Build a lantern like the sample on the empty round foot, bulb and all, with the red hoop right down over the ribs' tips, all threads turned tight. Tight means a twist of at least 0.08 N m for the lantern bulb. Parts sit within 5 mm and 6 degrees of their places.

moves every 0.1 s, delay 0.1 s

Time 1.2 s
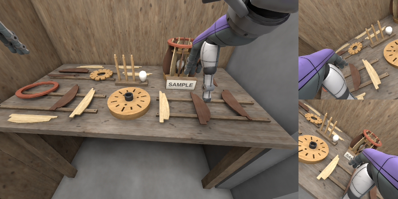C540 R527537307500600500495500600096t515488623i521606624m504606625r487607622e601508271 L408526317500600500505500400096t515512623i521394624m504394625r487393622e377523243

hold
R500498500 L500498500
R500493500e498502505 L500493499e501499504
R500487499e497500507 L500487499e502495506
R500482500e497494505 L500481500e503490506
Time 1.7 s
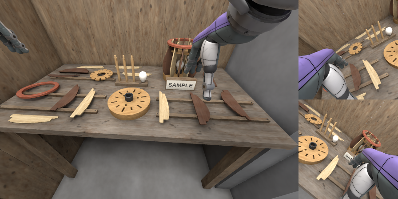C540 R527536307500600500495500600096t515488623i521606624m504606625r487607622e600510273 L408525317500600500504500400096t515512623i521394624m504394625r487393622e378525244

R500477500501500500500e496491505 L500477500e504488508
R500473499e495487504 L500473500501500500500e505485509
R500476500e496484502 L500475500e504483505
R500478500e497484501 L500478500e503482503
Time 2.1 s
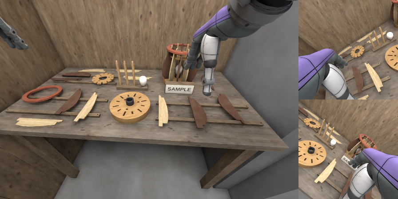C540 R527534309500600501496499600096t515488623i521606624m504606625r487607622e599514276 L408523319500600501504501400096t515512623i521394624m504394625r487393622e379528250

R500478500e497483500 L500478500e504482503
R500480500e498484500 L500480500e503484503
R500480500e498483499 L500480499e502483501
R500481500e498484499 L500481500e502483501
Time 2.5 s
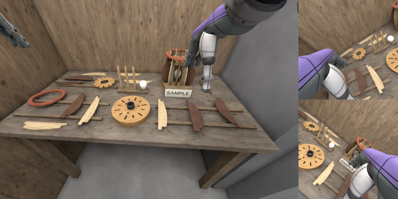C540 R527533311500600501495499600096t515488623i521606624m504606625r487607622e597516279 L408522321500600501505501400096t515512623i521394624m504394625r487393622e381529253

R500484499e499487499 L500484500e502486501
R500484500e499487499 L501484500e502486501
R500485500e499487498 L500485500e503486500
R500482500e499484498 L500481500e503484500
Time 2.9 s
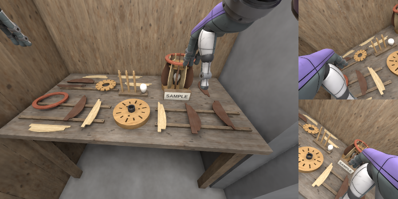C540 R527533313500600501495499600096t515488623i521606624m504606625r487607622e597517280 L408522323500600501504501400096t515512623i521394624m504394625r487393622e382529256

R500478500e499480496 L500478500e503480499
R500479500e499480496 L500479500e503480499
R500484500e499485496 L500485500e503485499
R500487500e499486496 L500487501e503486498
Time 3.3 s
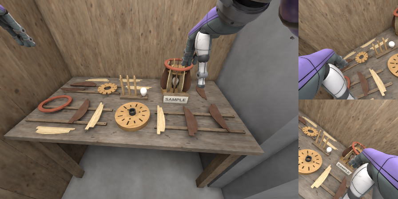C540 R527534316500600501495499600096t515488623i521606624m504606625r487607622e596519282 L408523327500600501505501400096t515512623i521394624m504394625r487393622e383531259

R500490501e500488495 L500490502e503487497
R500498502499500500500 L500499502499500500500e504496501
R500501501 L500502501
R500502501
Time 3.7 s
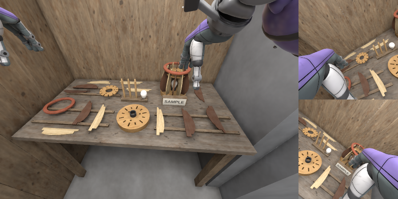C540 R526539321500600500495500600096t515488623i521606624m504606625r487607622e596522284 L408528331500600500504500400096t515512623i521394624m504394625r487393622e384534262

hold
hold
hold
hold
Ri501500500r500489501
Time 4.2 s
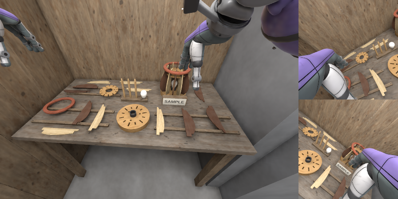C540 R526539321500600500495500600096t515488623i521606624m504606625r487607622e596522284 L408528331500600500505500400096t515512623i521394624m504394625r487393622e384535262

Ri502500500m501500500r500458494
Ri502500500m502500500r502437467
Rm502500500r503449447
Rr502478457
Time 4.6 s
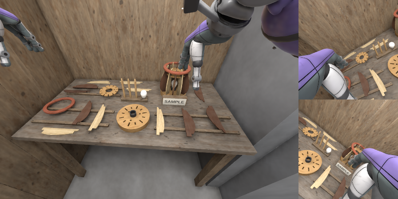C540 R526539320500600500495500600096t515488623i523605624m505606625r488550603e596522284 L408528331500600500505500400096t515512623i521394624m504394625r487393622e384535262

Rr501496479
Rr500499493
Rr500500495
hold
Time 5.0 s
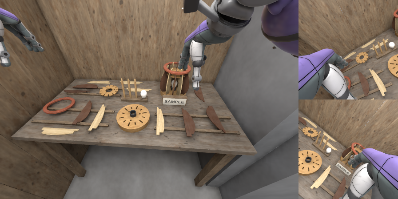C540 R526539320500600500495500600096t515488623i523606624m506606625r490539569e596522284 L408528331500600500505500400096t515512623i521394624m504394625r487393622e384535262

Li501500500r500511501
Li502500500m501500500r500542494
Li502500500m502500500r502563467
Lr503551448
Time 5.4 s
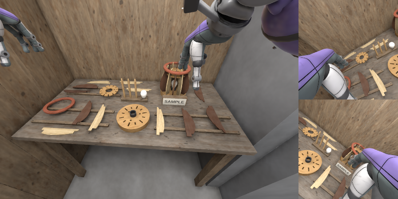C540 R526539320500600500495500600096t515488623i523606624m506606625r490540566e596522284 L408528331500600500505500400096t515512623i522395624m505394625r487423620e384535262

Lr503523456
Lr501504478
Lr500500492
Lr500500496
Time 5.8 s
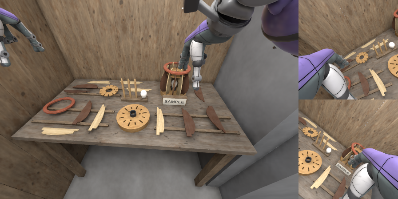C540 R526539320500600500495500600096t515488623i523606624m506606625r490540566e596522284 L408528331500600500505500400096t515512623i523394624m506394625r490460570e384535262

B500501499
B502504497
B504508495
B505512492
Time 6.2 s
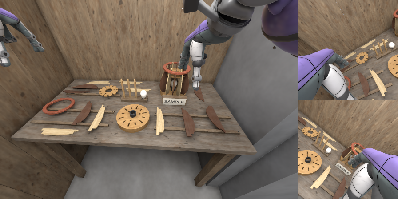C540 R526539321500600500495500600096t515488623i523606624m506606625r490540566e595522284 L408528331500600500505500400096t515512623i523394624m506394625r490460567e384535262

B507515489
B509519487
B510523485
B511526482
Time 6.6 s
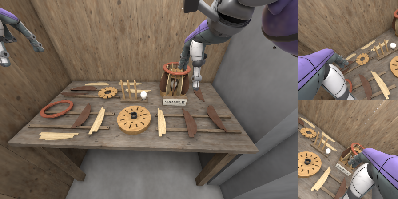C540 R526539320500600500495500600096t515488623i523606624m506606625r490540566e596522284 L408528331500600500505500400096t515512623i523394624m506394625r490460567e385535261

B513528480
B514530479
B516532477
B516534476
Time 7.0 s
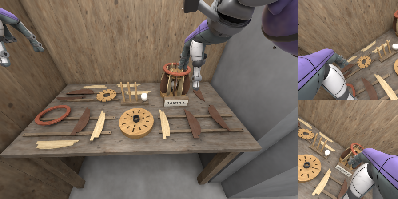C540 R526539320500600500495500600096t515488623i523606624m506606625r490540566e597522284 L408528331500600500505500400096t515512623i523394624m506394625r490460567e385535261

B517536475
B517537475
B518538473
B518537474
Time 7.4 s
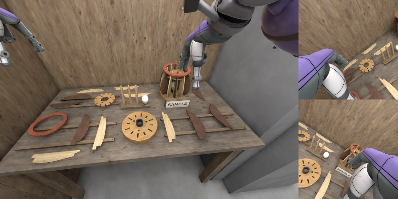C540 R526539320500600500495500600096t515488623i523606624m506606625r490540566e597522284 L408528331500600500505500400096t515512623i523394624m506394625r490460567e386535260

B517537474
B517536475
B517536475
B516534476
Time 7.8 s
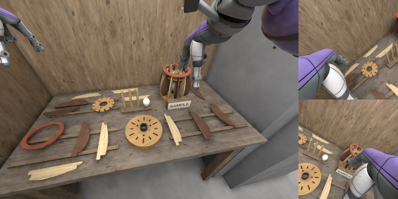C540 R526539320500600500495500600096t515488623i523606624m506606625r490540566e596522284 L408528331500600500505500400096t515512623i523394624m506394625r490460567e384535262

B515533477
B514531478
B513529480
B512526482
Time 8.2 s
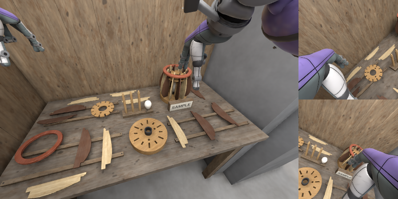C540 R526539320500600500495500600096t515488623i523606624m506606625r490540566e597522284 L408528331500600500505500400096t515512623i523394624m506394625r490460567e386535261

B511523484
B509519487
B507515489
B505511492
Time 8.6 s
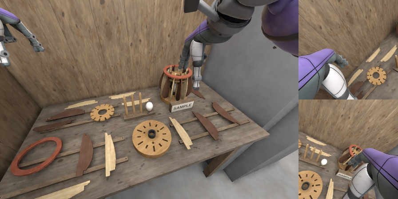C540 R526539320500600500495500600096t515488623i523606624m506606625r490540566e597522284 L408528331500600500505500400096t515512623i523394624m506394625r490460567e385534261

B503508495
B502505497
hold
hold
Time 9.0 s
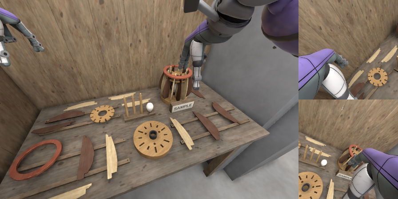C540 R526539320500600500495500600096t515488623i523606624m506606625r490540566e596522284 L408528331500600500505500400096t515512623i523394624m506394625r490460567e384535262

hold
hold
hold
hold
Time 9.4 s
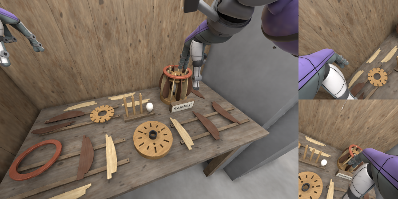C540 R526539320500600500495500600096t515488623i523606624m506606625r490540566e596522284 L408528331500600500505500400096t515512623i523394624m506394625r490460567e384535262

hold
hold
R491502496497499506500t500505501i500491501m500494500e502498498 Lt500495501i501509501m500506500
R480505492493499513500t500511501i500486501m500489500e503500498 Lt500489501i501514501m500511500
R471508488488499521500t500511501i501486500m500488500e501508500 Lt500489501i500514500m500512500
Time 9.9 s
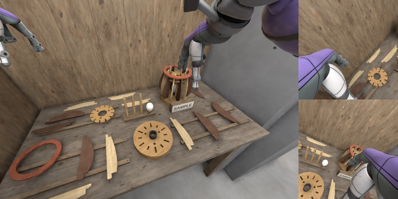C540 R525539320496600498495501600096t515489623i523603625m506605625r490540566e596521284 L408528331500600500505500400096t515511623i523397625m506395625r490460567e384535262

R463508483484499528500t500512500i501489500m500488500e502518501 Lt500488500i500511500m500512500
R458502478479500533500t500511500i500495500m500489500e499527504 Lt500488500i500512500m500512500
R456496475474502536500t500505500i500496500m500495500 Lt500488500i500513500m500512500
R460488476472503536500i500499500m500499500 Lt500487500i500512500m500512500
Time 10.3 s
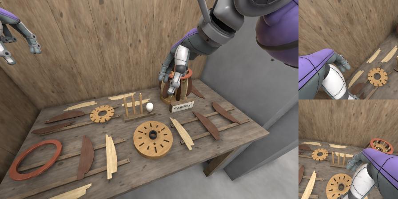C540 R508541311459588475489522597069t515504624i524587625m506589625r490540566e596528285 L408528331500600500505500400068t515496624i524415625m506411625r490460567e384535262

R465481477470504535500t500510500i500494500m500496500r500500499 Lt500489500i500511500m500512500
R473475481468504533500t500502500i500499500m500498500r501500500 Lt500490500i500505500m500512500
R479470485466505532500t500509500i500495500m500495500r500500499 Lt500491500i500504500m500505500
R485466490464505530500t500497500i500502500m501500500r500500501 Lt500497500i500502500m500504500
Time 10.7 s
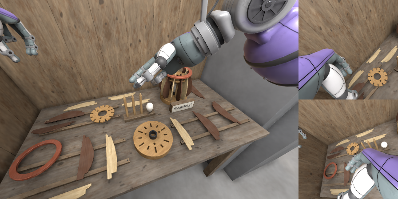C540 R491532301422538450474554581058t515511624i524583625m506585625r490540566e596541285 L408528331500600500505500400039t515482624i524429625m506426625r490460567e384534262

R491464495463504529500 Lt500497500
R498464502463504528500t500496500m500501500 Lt500497499i500502499m500503499r500500499
R504465507462503526500e501521493 Lt501487497i499507499m500507498r500500497
R509467512460502525500 Lt500498500i500501500m500501500r500499500
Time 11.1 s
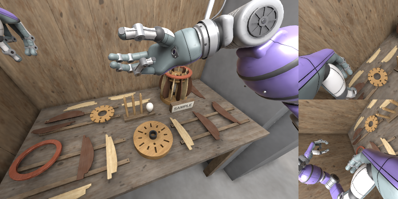C540 R486514298416474453451573547060t515509624i524584625m507585625r490540566e595551283 L408528331500600500505500400031t515476624i524431625m506430625r490460566e384534262

R513470517461501524500t500497500i500503500m500503500 Lt500492498i500504499m500504499r500499499
R516475523460500524500 Lt499506502i500496501m501496501r500500501
R519480527460500523500i500502500 Li500497501
R522486531459499522500
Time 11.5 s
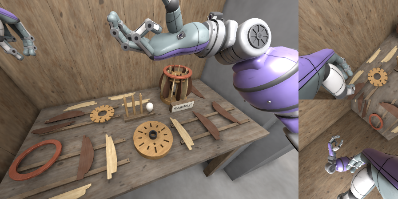C540 R492498307434426486425566505065t515507625i524587625m506587625r490540567e595560280 L408528331500600500505500400020t515469623i524434624m506434624r490459565e384534262

R524492533460498521500
R526499537459498522500
R525506538459498521500
R525515538459498521500
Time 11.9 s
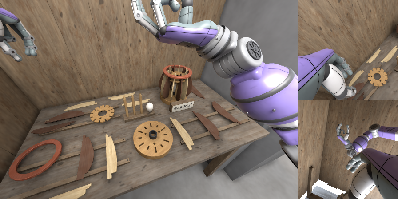C540 R504494324461415537409529472066t515506625i524587625m506587625r490540567e595568276 L408528331500600500505500400030t515475625i523431626m507430625r490460566e384534262

R526523538460498520500
R526531539460499520500
R527538539460501520500
R527546536460503520500
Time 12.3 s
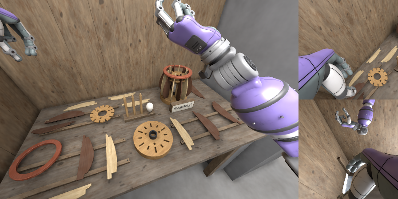C540 R516505343482445582408479466066t515506625i524587625m506587625r490540567e596573270 L408528331500600500505500400030t515475625i523431626m507430625r490460566e384534262

R527550530461505520500
R526554524462506520500
R525557520463507520500
R525561514463508520500
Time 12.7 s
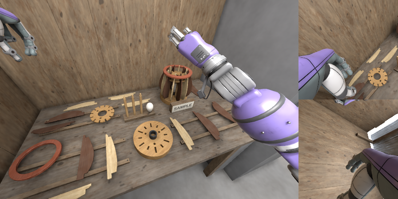C540 R529529357497498600421439496066t515506625i524587625m506587625r490540567e598577265 L408528331500600500505500400030t515475625i523431626m507430625r490460566e384534262

R524562507464509519500
R522562500465510519500
R519563494465511519500
R515563489465512519500
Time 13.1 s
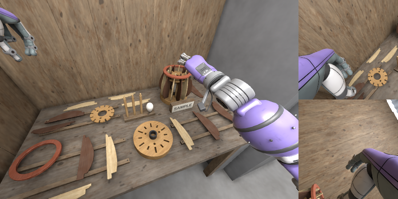C540 R539558361501551586444429543066t515506625i524587625m506587625r490540567e599581259 L408528331500600500505500400030t515475625i523431626m507430625r490460566e384534262

R508559489466513517500
R487548502471511512500
R466536516477507505500
R454528524480505501500
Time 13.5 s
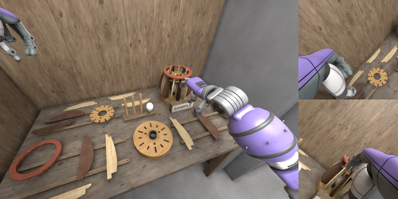C540 R541585357496586551471450582066t515506625i524587625m506587625r490540567e593586259 L408528331500600500505500400030t515475625i523431626m507430625r490460566e384534263

R450524527482505499500
R450522528483504499500
R452521527484504499500
R455521527485504499500
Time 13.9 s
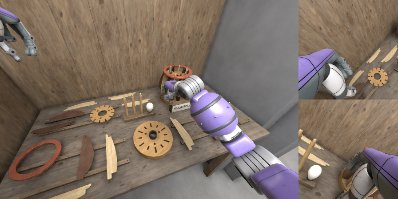C540 R520597367498597524478476595066t515506625i524587625m506587625r490540567e570586278 L408528331500600500505500400030t515475625i523431626m507430625r490460566e384534262

R459520524487503499500
R468515519490503499500
R478510513493502500500
R489505507
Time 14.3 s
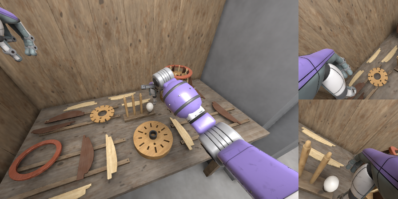C540 R503606376500600503483497599066t515506625i524587625m506587625r490540567e548576290 L408528331500600500505500400030t515475625i523431626m507430625r490460566e384534262

hold
hold
hold
R500509501
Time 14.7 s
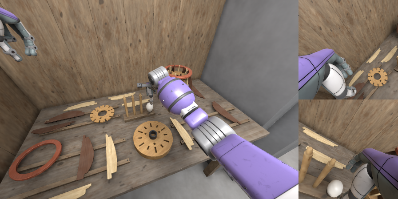C540 R500607377500600500484500599066t515506625i524587625m506587625r490540567e544574291 L408528331500600500505500400030t515475625i523431626m507430625r490460566e384534262

R500518501
R499521501500500499500
R499520500
R500518500
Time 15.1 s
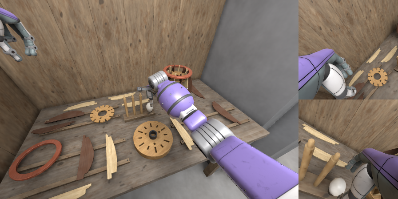C540 R500613378500600500484500599066t515506625i524587625m506587625r490540567e543575291 L408528331500600500505500400030t515475625i523431626m507430625r490460566e384534262

R501516500t500503500i500497500m500497500
R500514500t500505500i500495500m500495500
R500513500i500495500m500495500
R500508500t500504500i500495500m500495500
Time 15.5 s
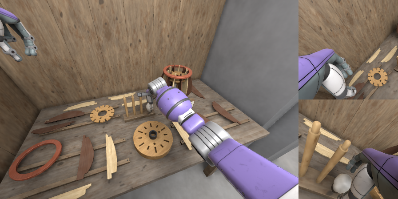C540 R500621378501600500484500599061t515508625i524585625m506585625r490540567e542577289 L408528331500600500505500400030t515475625i523431626m507430625r490460566e384534262

Rt500504500i500495500m500495500
Rt500504500i500495500m500495500
Rt500504500i500495500m500495500
Rt500504500i500495500m500495500
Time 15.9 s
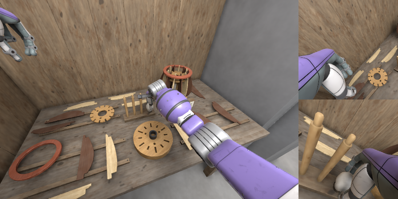C540 R500623378501600500484500599050t515513625i524578625m506579625r490540567e542578289 L408528331500600500505500400030t515475625i523431626m507430625r490460566e384534262

Rt500504500i500495500m500495500
Rt500504500i500495500m500495500
Rt500499500i500495500m500495500
Rt500499500i499500500m500495500
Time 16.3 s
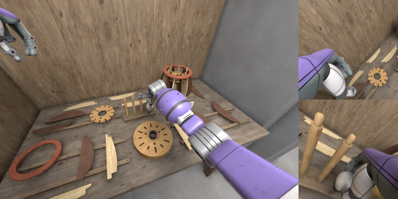C540 R500623378501600500484500599041t515517625i524573626m506572625r490540567e542578289 L408528331500600500505500400030t515475625i523431626m507430625r490460566e384534262

Ri500501500m500495500
R500496500t500503500i500498500m500499500
R500492500t500510499i500494499m500497499r500500498
R500490500t501517497i499491498m500495497r500500497
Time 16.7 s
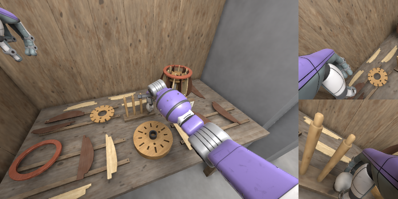C540 R500622378501600500484500599041t515514625i524572626m506569626r490540567e542578289 L408528331500600500505500400030t515475625i523431626m507430625r490460566e384534262

R500492500t501517497m500493497r500500497
R500495500t501513498i499494499m500494498r500500497
Rr500500497
Rr500500497
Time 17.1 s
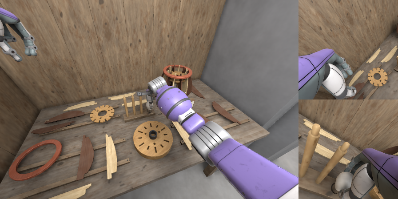C540 R499619378501600500484500599038t515517624i524571625m506569625r490540563e542577289 L408528331500600500505500400030t515475625i523431626m507430625r490460566e384534262

Rr500500497
R500498500 L501501500t500495500i500504500m500502500
R501488500r500501497 L506509499501504499500t500494500i500506500m500505500e495503492
R503479499502498501500 L513519498503508498500i500505500e491510484
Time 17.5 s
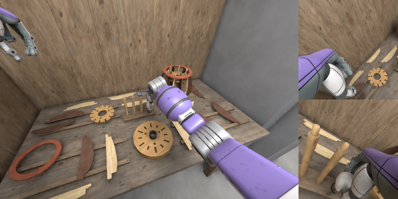C540 R500618378501600500484500599038t515517624i524571626m506569625r490540559e542577290 L408528331500600500505500400028t515475625i524432626m507431625r490460566e384534262

R513482494507490501500 L520530497505512496500t500498499i500501499m499500500
R523490488512482501500r500501498e547520483 L527538497506516495500i500501500m500502500
R527496484514478501500t501514498i499492499 L530542497506518494500m500502500
R525495484513476501500t501516497i499491498m500492497r500501499 L531544496507519494500
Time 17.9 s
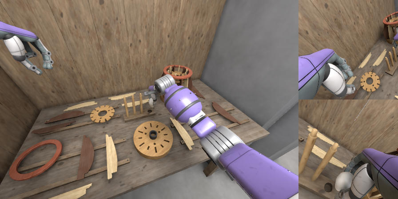C540 R505612376499599511470489595038t515517624i524571626m506569625r490541557e554581286 L417541330506600506487507401020t515470624i524436625m506434625r490460566e380542254

R519494486511475500500t501518497i499490498r500501500 L531545496507520494500
R513494486509473499500 L531547497507520493500
R507494487506473498500i499491498 L530545498507519493500
R503493488505472497500 L532547497507520494500
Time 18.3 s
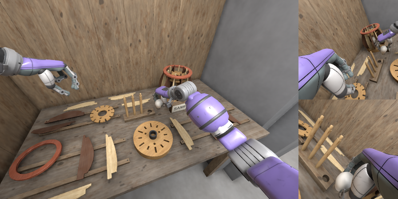C540 R513609370492596526438475574038t515517624i524571626m507569625r490543556e572584279 L431560329517598513460519410018t515470624i523437626m507436625r490460566e377550244

R498492488503472496500 L531545497507519494500e504520494
R495493488501472496500 L531546497507519494500
R493493487500472496500 L530545498507519494500
R491493486499472495500 L530546498507519494500
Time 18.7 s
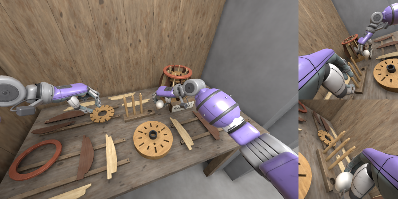C540 R513605364486595527412476540038t515517624i524571626m507569625r490543556e577578281 L445580327531594516438533429018t515470624i523437626m507436625r490460566e379560241

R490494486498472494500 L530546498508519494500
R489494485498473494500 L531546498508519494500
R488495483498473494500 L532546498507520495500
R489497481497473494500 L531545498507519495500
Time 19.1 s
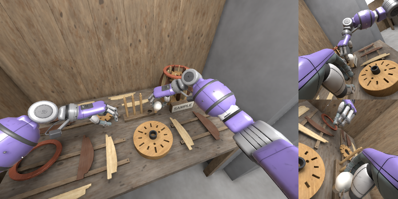C540 R508603357484597519401484500038t515517624i524571626m507569625r490543556e573572287 L459601326544588515424546453018t515470624i523437626m507436625r490460566e389577243

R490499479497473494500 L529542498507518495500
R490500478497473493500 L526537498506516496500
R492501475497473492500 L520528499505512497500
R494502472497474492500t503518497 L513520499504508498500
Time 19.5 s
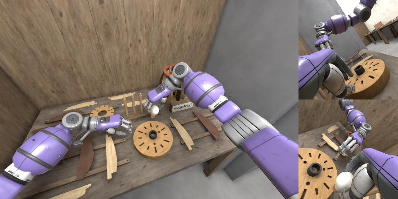C540 R504602347488599509409492460038t515517624i524571626m507569625r490543556e564567293 L473619325555583510419555480018t515470624i523437626m507436625r490460566e404590249

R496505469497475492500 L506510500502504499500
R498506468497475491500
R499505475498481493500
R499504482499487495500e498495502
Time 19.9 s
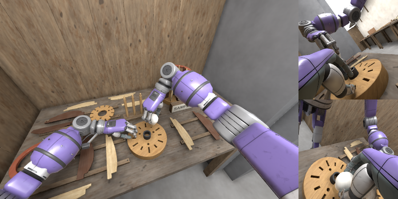C540 R502604334498600502431500428038t516517625i524571626m507569625r490543556e559565295 L477624325557581509419558488018t515470624i523437626m507436625r490460566e409592252

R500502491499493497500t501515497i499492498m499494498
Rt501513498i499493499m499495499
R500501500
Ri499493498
